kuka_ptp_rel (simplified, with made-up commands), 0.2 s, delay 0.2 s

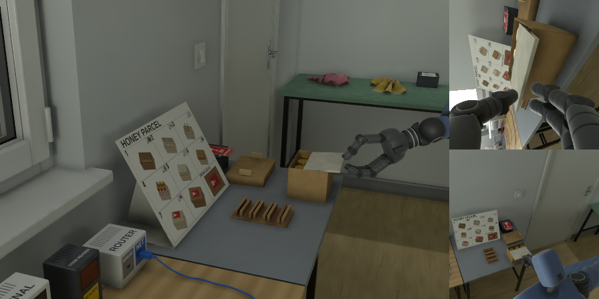R joints 57 72 -114 137 36 -28 -131, 585 -199 112, 79 49 -36, -32 -17 -93, 19, tips 0 -21 177, 15 20 178, -15 20 178. Torso joints 726. Base. Camera 349 1289 661, 38 -86 -33, -91 -41 2

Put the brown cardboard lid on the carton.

PTP_REL {A1 6.44, A2 -0.50, A3 -0.32, A4 0.97, A5 -12.31, A6 -3.98, A7 10.32}
GRIP(18.4)
